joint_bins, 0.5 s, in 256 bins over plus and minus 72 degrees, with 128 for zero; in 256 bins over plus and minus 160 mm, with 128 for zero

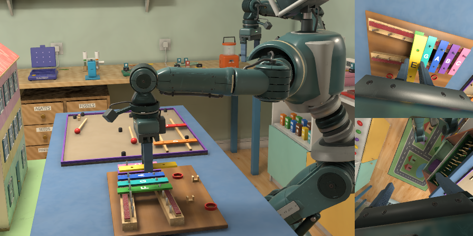R joints 138 59 -110 120 -59 97 -121, 339 -241 228, 0 0 -100, 0 100 0, 110. L joints 79 115 -77 77 -85 94 7, 164 712 104, 0 -2 -100, 70 -71 1, 25. Torso joints 248. Base. Camera -480 1554 505, 53 -80 -26, -84 -55 -2

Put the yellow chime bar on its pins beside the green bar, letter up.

128 128 128 128 128 128 128 255 127 125 120 113 130 120 115 0 128 128 128 128
